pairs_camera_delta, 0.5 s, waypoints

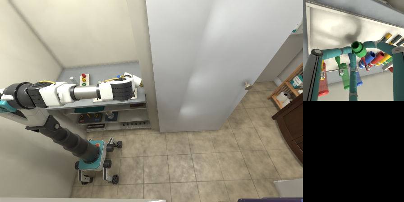R -234 -93 1270, -40 17 90, -89 -30 -34, 21, tips 0 -10 200, 28 15 200, -8 3 200. Base. Camera 998, -9 -58 -81

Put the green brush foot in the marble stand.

position x=-112 y=-63 z=-54 rotation rx=-13.2 ry=-3.9 rz=+29.7 grip=-15 thumb thumb_x=+0 thumb_y=+1 thumb_z=+0 index index_x=-8 index_y=-5 index_z=-2 middle middle_x=+3 middle_y=+1 middle_z=-1 | base forward=+0 left=+0 turn_left=+0.0
